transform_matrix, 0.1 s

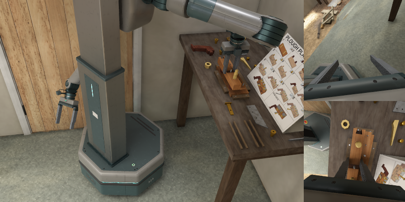R 380 -434 879, 0 0 -100, 82 -58 0, 40. L -256 252 392, -56 -31 -77, -17 95 -26, 128. Base. Camera -848 -1064 1845, 53 51 -67, 71 -70 3
right matrix: 0.576 0.818 0.004 0.380 0.818 -0.576 0.002 -0.434 0.004 0.002 -1.000 0.879; gripper: 0.040
left matrix: -0.813 -0.171 -0.557 -0.256 0.011 0.951 -0.308 0.252 0.582 -0.257 -0.771 0.392; gripper: 0.128
base: 0.000 0.000 0.000

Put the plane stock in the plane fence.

right matrix: 0.576 0.817 0.005 0.380 0.817 -0.576 0.002 -0.434 0.004 0.003 -1.000 0.877; gripper: 0.055
left matrix: -0.813 -0.171 -0.557 -0.256 0.012 0.951 -0.309 0.251 0.582 -0.258 -0.771 0.392
